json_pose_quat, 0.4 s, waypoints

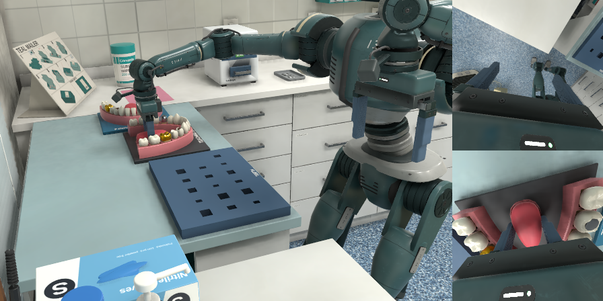R 500 -468 33, 0 0 -100, -20 -98 0, 52. L 391 329 251, 0 0 -100, 0 -100 0, 110. Base. Camera 953 765 530, -47 -79 -40, -85 52 -3
{"right": {"position": [0.500, -0.468, 0.033], "rotation": [0.001, -0.995, 0.102, 0.002], "gripper": 0.052}, "left": {"position": [0.391, 0.329, 0.251], "rotation": [0.000, 1.000, 0.001, 0.000], "gripper": 0.110}, "base": [0.000, 0.000, 0.000]}

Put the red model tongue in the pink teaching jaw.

{"right": {"position": [0.500, -0.468, 0.032], "rotation": [0.003, -0.995, 0.102, -0.001], "gripper": 0.063}}
